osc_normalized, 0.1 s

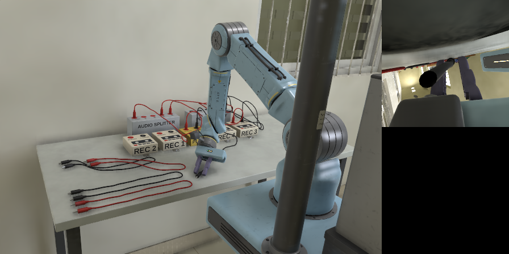R 420 92 14, -47 61 -64, -80 -60 2, 20. Base. Camera -408 621 519, 81 -48 -33, -50 -87 5

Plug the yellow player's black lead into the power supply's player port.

[0.000, 0.001, -0.002, 0.001, -0.007, 0.000, 1.00, 0.000, 0.000, 0.000]
